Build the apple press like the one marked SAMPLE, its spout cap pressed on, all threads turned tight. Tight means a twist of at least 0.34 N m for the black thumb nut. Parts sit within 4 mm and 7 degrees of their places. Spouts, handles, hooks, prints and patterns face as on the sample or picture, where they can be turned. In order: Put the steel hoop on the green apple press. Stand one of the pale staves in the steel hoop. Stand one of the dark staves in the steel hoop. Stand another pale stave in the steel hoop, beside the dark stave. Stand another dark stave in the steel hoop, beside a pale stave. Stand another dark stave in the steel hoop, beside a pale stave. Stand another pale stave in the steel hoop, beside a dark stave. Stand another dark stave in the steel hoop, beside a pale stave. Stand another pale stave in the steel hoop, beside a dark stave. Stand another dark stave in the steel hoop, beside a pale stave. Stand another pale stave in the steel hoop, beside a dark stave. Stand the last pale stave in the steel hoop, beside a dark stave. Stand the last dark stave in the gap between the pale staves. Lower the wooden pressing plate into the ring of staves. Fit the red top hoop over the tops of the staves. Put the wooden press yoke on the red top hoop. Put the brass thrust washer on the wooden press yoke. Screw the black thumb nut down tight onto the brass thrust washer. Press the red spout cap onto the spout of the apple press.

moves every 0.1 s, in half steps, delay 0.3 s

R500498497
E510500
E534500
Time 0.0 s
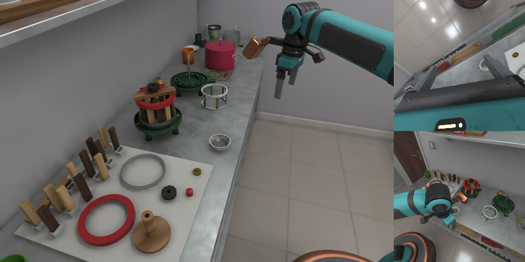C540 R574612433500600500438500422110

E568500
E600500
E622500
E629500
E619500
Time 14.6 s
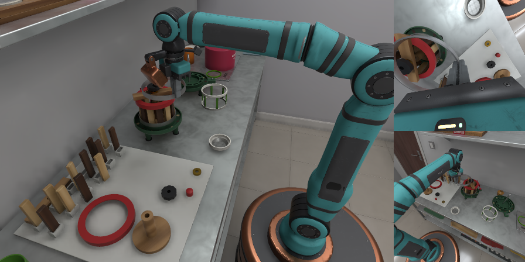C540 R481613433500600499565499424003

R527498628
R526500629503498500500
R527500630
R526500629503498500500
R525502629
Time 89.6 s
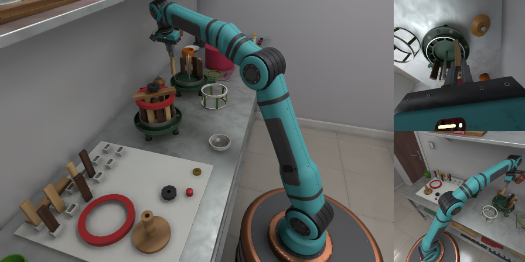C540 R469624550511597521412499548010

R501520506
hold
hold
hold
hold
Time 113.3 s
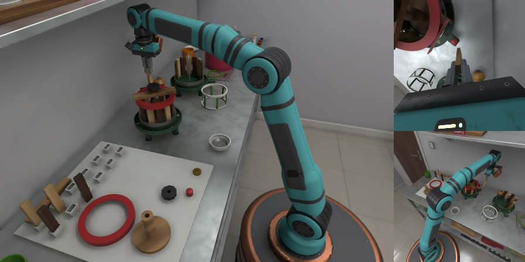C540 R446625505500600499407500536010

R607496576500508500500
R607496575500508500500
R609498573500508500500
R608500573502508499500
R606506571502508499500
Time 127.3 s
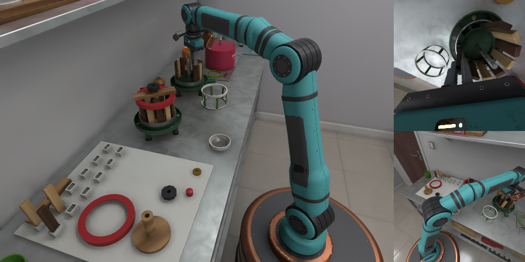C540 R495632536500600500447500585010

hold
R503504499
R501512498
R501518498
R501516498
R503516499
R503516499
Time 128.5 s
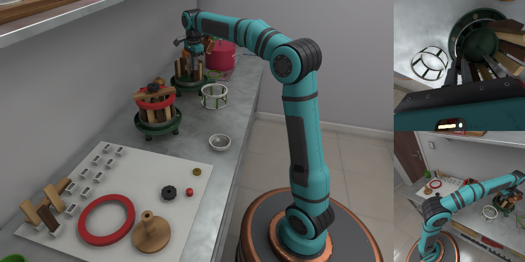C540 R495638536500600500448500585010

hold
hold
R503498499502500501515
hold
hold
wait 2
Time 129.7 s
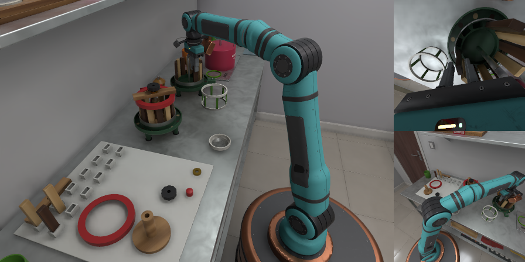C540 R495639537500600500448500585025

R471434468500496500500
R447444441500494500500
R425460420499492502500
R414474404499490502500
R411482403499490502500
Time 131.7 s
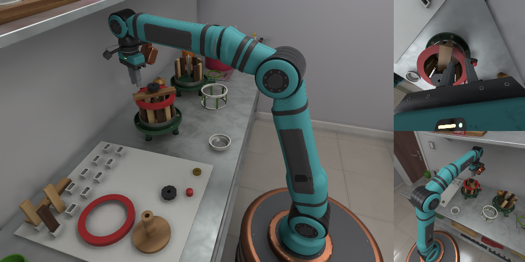C540 R435622466501600501429500570025

R450506376499490501500
R451508376498490501500
R452508375500490500500
R453510376500490500500
R452510375500490500500
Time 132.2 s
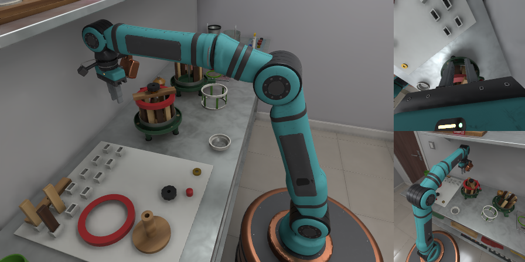C540 R423624438500600500424500564025

R452510375498490501500
R453510373498490501500
R454510373498490501500
R452510375498490501500
R451510376498492501500
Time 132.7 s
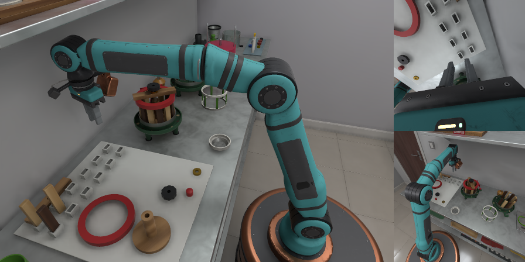C540 R411626410500600501419500558025

R451508377498490501500
R450512375500490500500
R451516378500490500500
R457528391500492500500
R466538411498494501500
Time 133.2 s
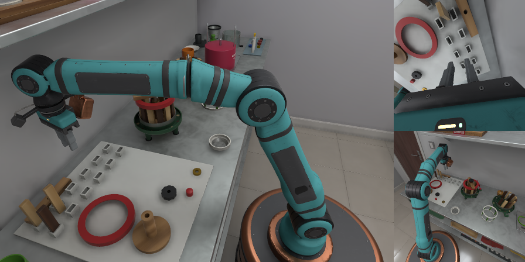C540 R400629382500600500415500552025

R480540443498496501500
R489536472
R497520490
R502508499
hold
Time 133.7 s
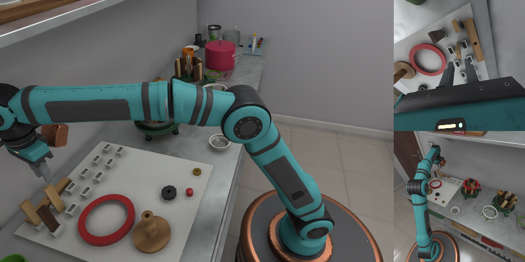C540 R390637359500600500412500547025

hold
hold
R502508499
R502520499500502500500
R502536499
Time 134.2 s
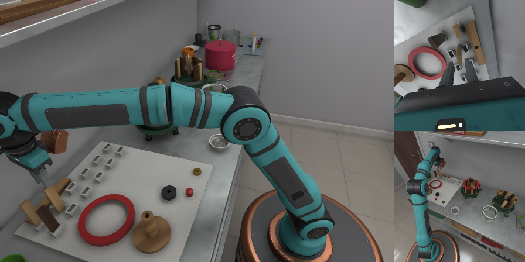C540 R390640358500600500411500547025

R502544499
R504540500
R504528500
R504512500
R502502499
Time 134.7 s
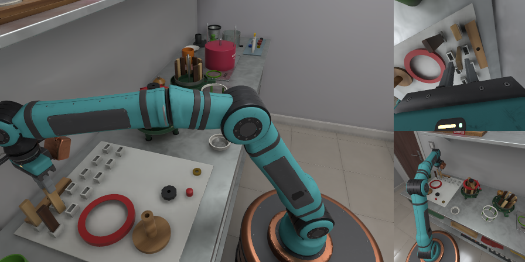C540 R390647358500600500412500547025

hold
R502498499500500500475
hold
hold
hold
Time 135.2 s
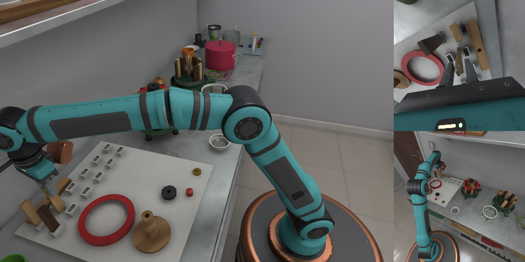C540 R390650358500600500412500547025

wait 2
R502482499
R502464499
R503442501
R505432504
R510432527500504500500
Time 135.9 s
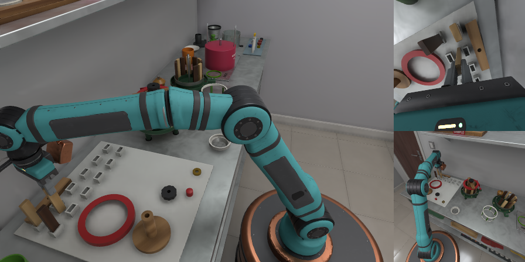C540 R390648358500600500412500547010

R517438552500508500500
R525452584500512500500
R532468606500514500500
R536480620501516502500
R538486625501518502500
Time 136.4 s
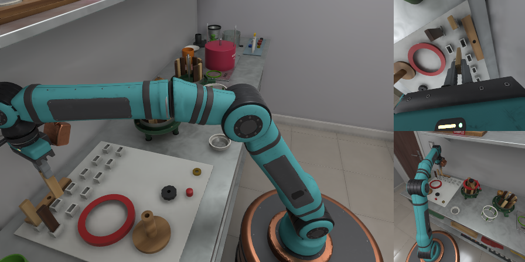C540 R391635364500600500413500550010

R538486623501518502500
R537490623500518500500
R537488622502516499500
R536490622502516499500
R536488621502516499500
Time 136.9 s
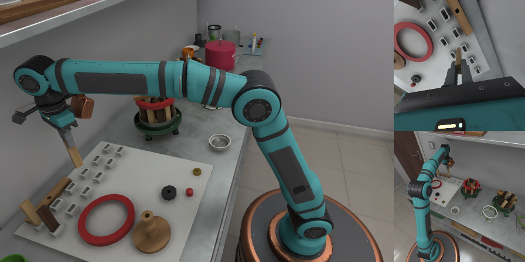C540 R399631391499600499421500561010

R537488622500518500500
R538488623501518501500
R537490623501518501500
R538490622501516499500
R537492623501516499500
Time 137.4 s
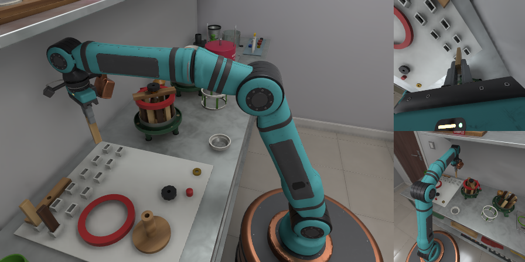C540 R407629419500600499430500571010

R537492622501518498500
R537490621502518501500
R538488621502518501500
R539488623502518501500
R540490622500518500500
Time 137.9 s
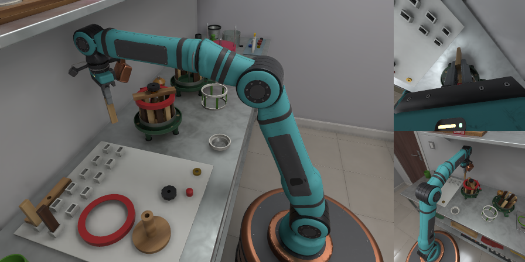C540 R415628448500600499440501580010

R543492621500518500500
R551492617500518500500
R558492613501520498500
R570492607503520499500
R580492601502520501500
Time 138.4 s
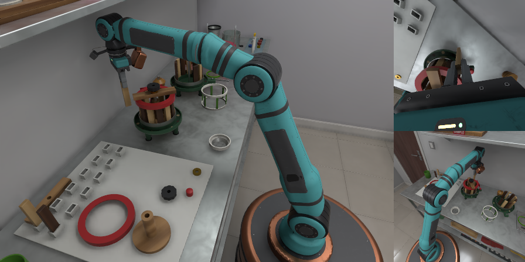C540 R423626476499600499452500588010

R590490593502520501500
R596490587500520500500
R597494583501520498500
R599494582501520498500
R601492581500520500500
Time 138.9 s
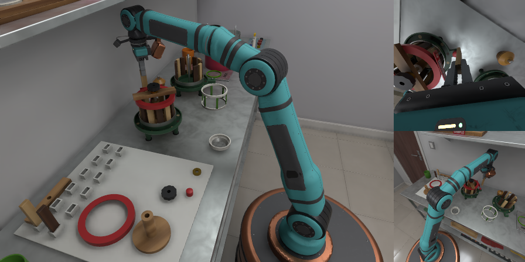C540 R440625500499600499466500594010

R603494578500520500500
R605496578500520500500
R605496576502520498500
R603498574502520498500
R600506566500518500500
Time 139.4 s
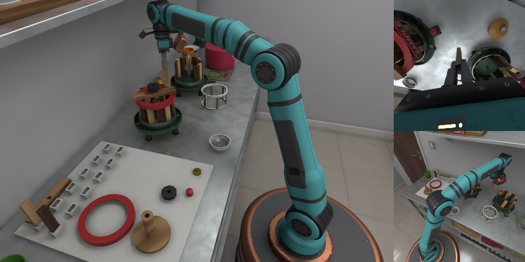C540 R463624519499600499482501598010

R583520549500514500500
R564534529500510500500
R538538510
R520534499
R508520496
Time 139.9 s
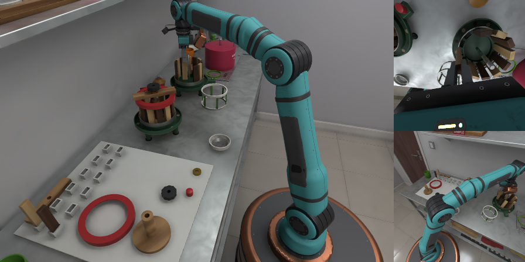C540 R484627534499600499495501600010

R504506496500502500500
hold
hold
hold
hold
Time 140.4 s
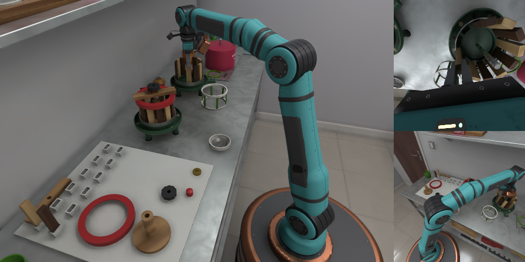C540 R487633534499600499497501600010

hold
hold
R502496498
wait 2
R502504500
R504510500
R504516500
R504516498
R502516498
R502516498
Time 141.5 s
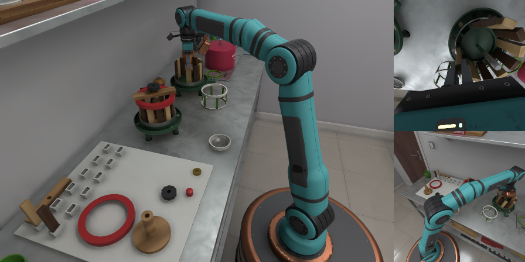C540 R487634535499600499498501600010

R502514498
R502512498
hold
hold
hold
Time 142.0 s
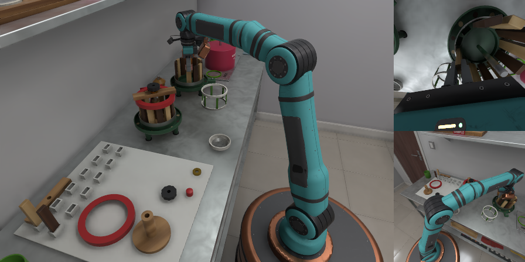C540 R487638534499600499498501600010

R502498498500500500515
hold
hold
hold
hold
hold
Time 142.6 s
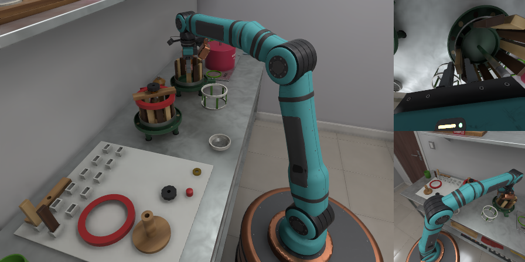C540 R487639534499600499498501600025

hold
R504480500
R502462498
R494440492502498500500
R482432480502494500500
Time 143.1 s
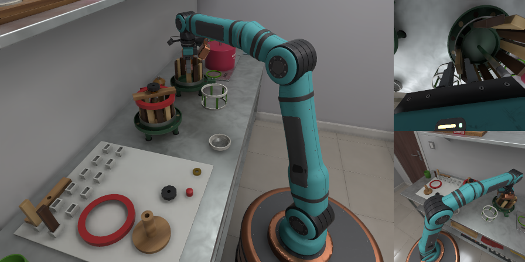C540 R487639534499600499498501600025

R463440455500488500500
R442456432500484500500
R429472412500482500500
R422480403500480500500
R423486399500478502500
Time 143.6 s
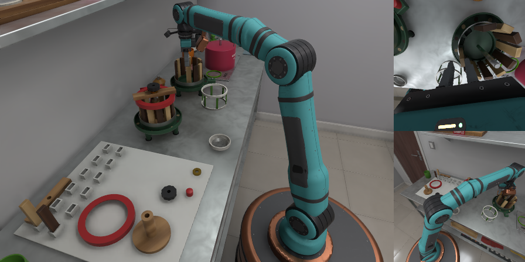C540 R484628531500600500494500600025

R422488400500478502500
R423488399500478502500
R422488399500480500500
R423490398500478500500
R424490397499478502500
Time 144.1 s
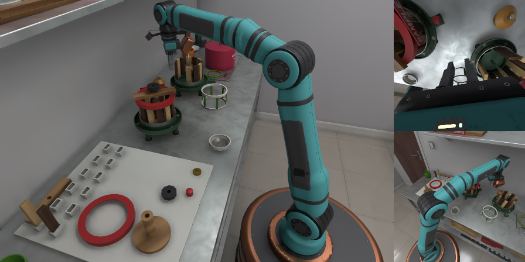C540 R467624510500600500479500598025

R427490394499478502500
R429490393499480502500
R432492390500478500500
R435496390498478499500
R442498387497478501500
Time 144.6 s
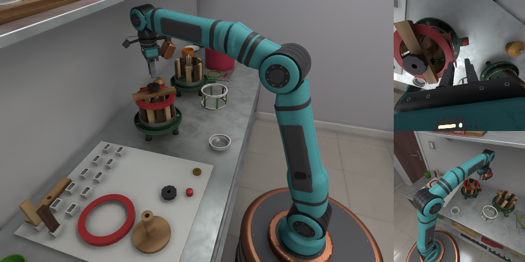C540 R449622487500600500462500593025

R443500386499478502500
R447500384499478502500
R448502383500478500500
R450506381500478500500
R450508382499478502500
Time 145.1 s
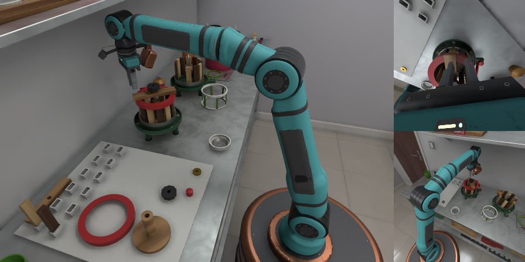C540 R433622462500600500447500585025

R451510381499478502500
R453510382499480502500
R451510381500478500500
R453510382500478500500
R452512382499478501500
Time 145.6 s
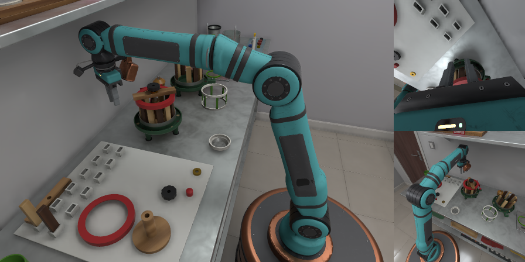C540 R421624435500600500433500574025

R453510381499480501500
R452508381498478501500
R452510380500478500500
R451510382500478500500
R451508381498478501500
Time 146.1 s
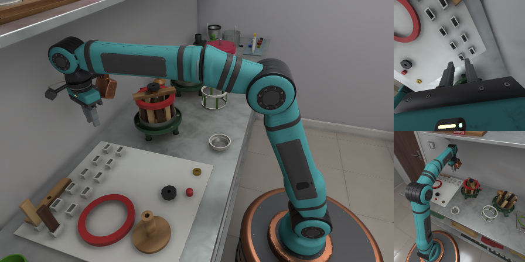C540 R410627408500600500421499562025

R449506381498478501500
R448504382498480501500
R447504383500480500500
R447504383500478500500
R447506384500478500500
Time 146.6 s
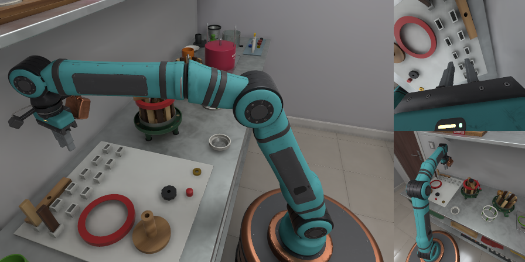C540 R398630381500600500412500547025

R447510388498480501500
R456522405498484501500
R466534425498486501500
R481536453
R491532477
